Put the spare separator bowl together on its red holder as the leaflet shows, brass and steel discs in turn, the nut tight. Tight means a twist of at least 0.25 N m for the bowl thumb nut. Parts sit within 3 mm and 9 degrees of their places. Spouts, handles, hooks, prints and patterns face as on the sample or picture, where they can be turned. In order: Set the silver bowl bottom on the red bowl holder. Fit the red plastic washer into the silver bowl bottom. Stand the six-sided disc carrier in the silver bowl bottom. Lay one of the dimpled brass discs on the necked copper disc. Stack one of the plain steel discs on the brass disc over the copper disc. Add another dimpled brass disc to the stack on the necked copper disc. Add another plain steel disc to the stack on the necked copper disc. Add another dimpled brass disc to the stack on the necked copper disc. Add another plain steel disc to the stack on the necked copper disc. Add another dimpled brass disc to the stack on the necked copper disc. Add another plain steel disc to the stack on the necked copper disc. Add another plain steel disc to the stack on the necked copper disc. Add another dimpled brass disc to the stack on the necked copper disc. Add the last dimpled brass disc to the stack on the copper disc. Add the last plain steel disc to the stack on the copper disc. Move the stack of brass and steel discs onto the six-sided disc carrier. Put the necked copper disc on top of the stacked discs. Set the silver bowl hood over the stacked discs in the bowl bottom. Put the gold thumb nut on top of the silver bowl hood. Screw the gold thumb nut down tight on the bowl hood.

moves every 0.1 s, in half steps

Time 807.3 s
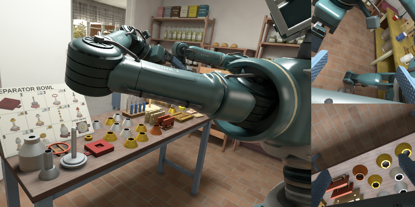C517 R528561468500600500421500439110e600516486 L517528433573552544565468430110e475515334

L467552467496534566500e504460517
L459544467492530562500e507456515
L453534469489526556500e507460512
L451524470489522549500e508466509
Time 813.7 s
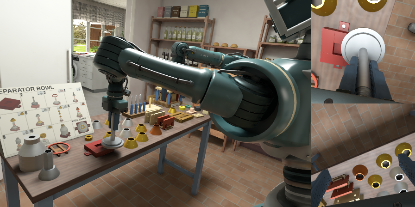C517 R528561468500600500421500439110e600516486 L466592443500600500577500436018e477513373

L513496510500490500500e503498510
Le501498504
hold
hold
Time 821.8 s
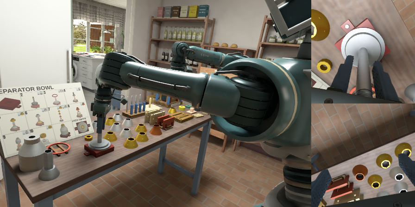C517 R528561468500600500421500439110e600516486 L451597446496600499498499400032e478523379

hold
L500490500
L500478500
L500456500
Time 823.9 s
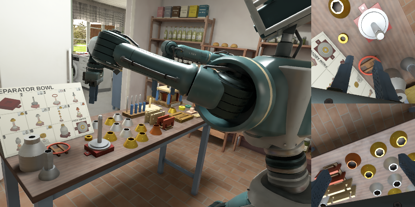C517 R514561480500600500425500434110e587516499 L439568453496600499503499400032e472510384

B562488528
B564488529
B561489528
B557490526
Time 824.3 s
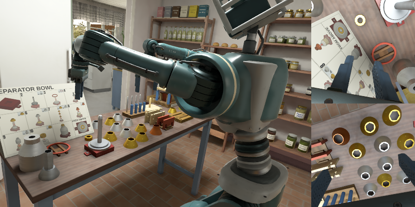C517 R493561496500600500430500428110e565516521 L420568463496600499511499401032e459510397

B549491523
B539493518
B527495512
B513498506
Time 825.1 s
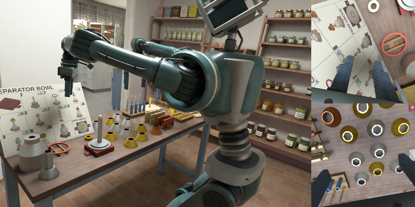C517 R480561503500600500434500425110e548516535 L409568468496600498516499401032e450510404

hold
hold
L500504497502492499540
L502510493503482497540
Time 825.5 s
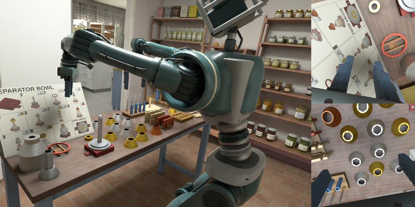C517 R480561503500600500434500425110e548516535 L409568467497600499520500402038e450510404

L503518487506466495540
L503524482509452492540
L505530481512442490540
L505532478514436488540
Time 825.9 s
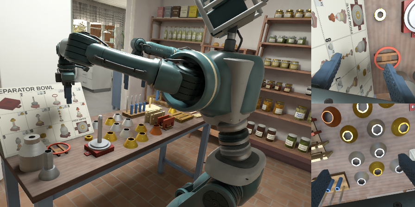C517 R480561503500600500434500425110e548516535 L410574464502600506553504416072e448513398

L505532478515434490539
L505532478512434490500
L505532478512434490500
L502532477512434490500e501508455
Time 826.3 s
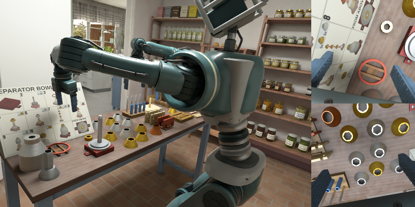C517 R480561503500600500434500425110e548516535 L411580459504598517587505451099e448516388

L501532476514434491500
L502530477515436493500
L501532476515436496500
L499532477516434500500
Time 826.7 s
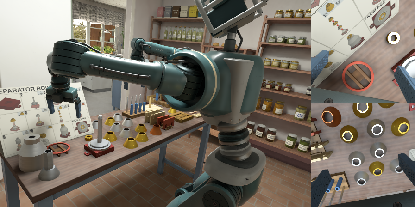C517 R480561503500600500434500425110e548516535 L411587454498596528600503496108e449518377

L496532477515432503500
L496530477515434506500
L497530474515434508500e512502461
L495530473513434510500
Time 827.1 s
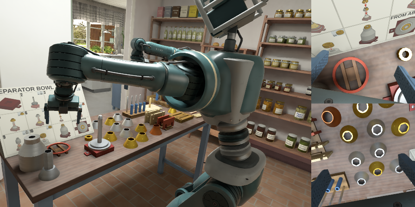C517 R480561503500600500434500425110e548516535 L410594449479592533590506543108e451520367

L494528474513434510500e510514471
L495530473513434510500e506524479
L494530471515434511500
L494530471515434511500
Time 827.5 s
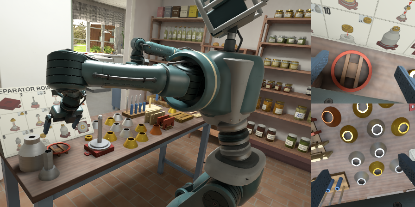C517 R480560503500600500434500425110e548516535 L409600443458587526560505580108e453523363

L495528473515438511500
L497524474513444510500
L498518478508458506500
L498512486505472503500
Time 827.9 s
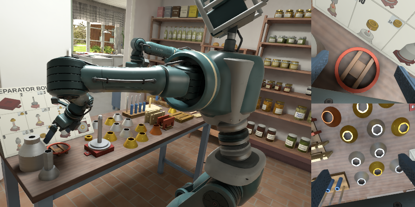C517 R480561503500600500434500425110e548516535 L408605438445582515528501596108e452527363

L500506494503486503500
hold
L500500500
hold
L500502500500500500496
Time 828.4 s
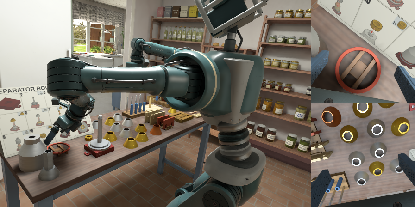C517 R480561503500600500434500425110e548516535 L408605437444582514524500597108e452528364

L499512498
L499528498
L499544498499500498500e493508519
L499552498
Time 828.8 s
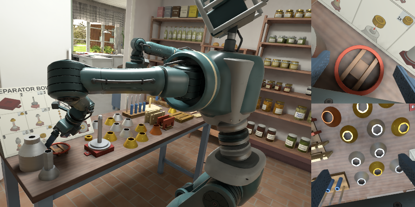C517 R480561503500600500434500425110e548516535 L408611437444582514524500597104e452529366

L499542498
L499528498
L501512502
hold
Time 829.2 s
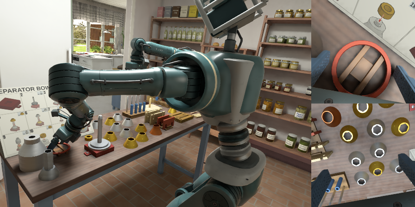C517 R480561503500600500434500425110e548516535 L408617437445582513524501597104e451532368

hold
L500498500502500499474
hold
hold
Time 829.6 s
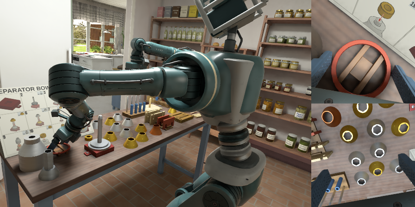C517 R480561503500600500434500425110e548516535 L408617437445582514524500597093e451532368

hold
hold
hold
hold
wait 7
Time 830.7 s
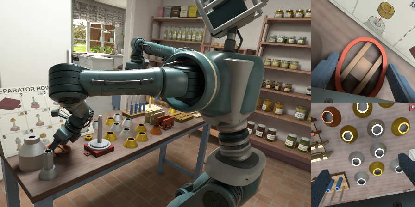C517 R480561503500600500434500425110e548516535 L408617437445582514524500597078e451532368

hold
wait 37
L499490498
L500474500500502500500
L507450505500512500500
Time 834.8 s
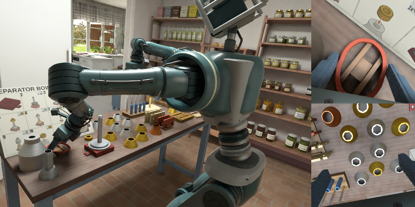C517 R480561503500600500434500425110e548516535 L408615437445582514525500597078e451531366

L516432507500524500500
L526418509500542500500
Re500498500 L537414513500558500500e531472437
L543414516500566500500
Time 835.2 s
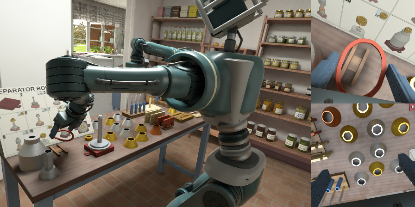C517 R480561503500600500434500425110e548516535 L413598439451582529551500586078e456526355

L545416517500566500500
L548416517500566500500
L550422516500566500500
L554432515499568498500
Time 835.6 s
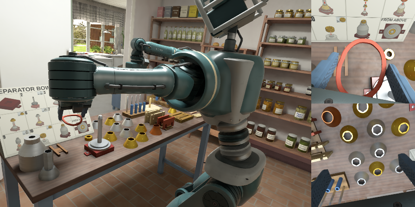C517 R480561503500600500434500425110e548516535 L423581442470582549585500553078e463524345

L561448514499566498500
L571466516500566500500
L577480517500566500500
L578498515499564498500
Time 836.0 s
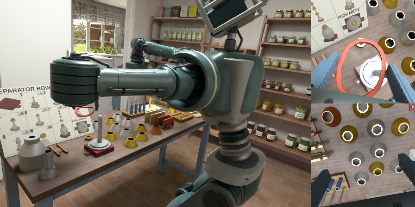C517 R480561503500600500434500425110e548516535 L438572446495582557600500508078e464524343

L574510514500556497500
L560512509502542499500
L539508506500526500500
L518506503500512500500
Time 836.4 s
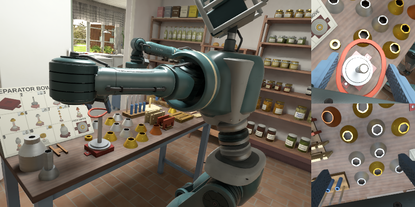C517 R480561503500600500434500425110e548516535 L450574448513582556597500477078e463524345

hold
hold
hold
L502510499
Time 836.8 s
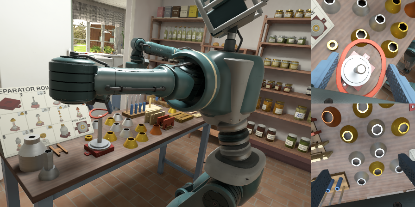C517 R480561503500600500434500425110e548516535 L451575448514582556597500476078e463524345

L502524499503500500500
L502544499
L500560497
L500572500e493502511
